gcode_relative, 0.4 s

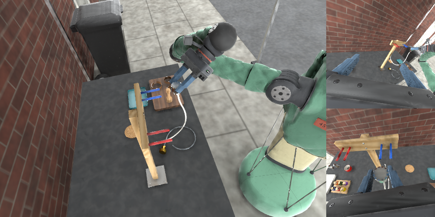R 480 -557 1304, 67 -42 -61, -53 -85 0, 39. L 787 -10 1385, 12 -96 -25, -97 -17 16, 110. Camera 889 -270 1787, -48 -43 -77, -57 82 -10

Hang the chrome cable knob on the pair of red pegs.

T1 G91 G1 X28.2 Y82.9 Z0.1 A0.0 B0.0 C0.0 S29.0
T2 G91 G1 X0.2 Y0.0 Z-0.1
